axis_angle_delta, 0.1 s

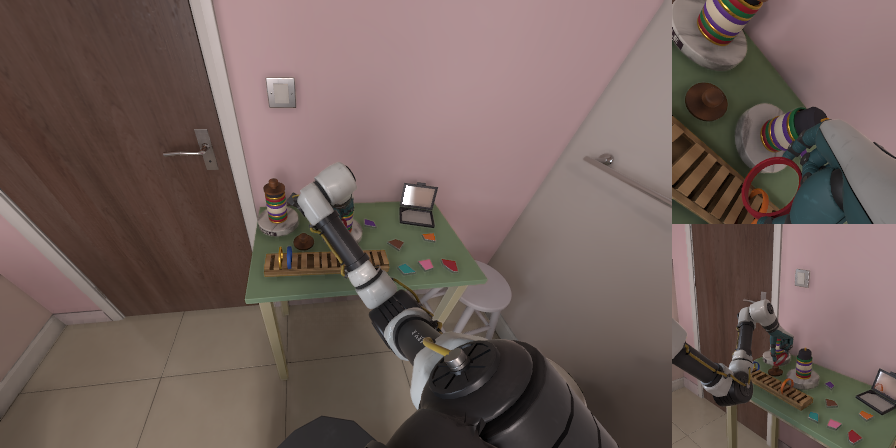R 486 -454 158, -21 -14 -97, 83 -55 -10, 43, tips 15 7 125, 15 85 126, 6 45 63, -10 42 56, -22 42 51. Head -41 38. Camera 90 -61 650, 55 -52 -66, -66 -75 4

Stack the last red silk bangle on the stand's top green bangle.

position: 1.1 -1.4 1.7; rotation: 0.82 -0.58 0.00 10.1; gripper: 2.8; thumb: 0.0 1.5 -0.1; index: 0.1 -1.5 -0.1; middle: 0.0 0.0 0.0; ring: 0.0 0.0 0.0; little: 0.1 0.0 0.0
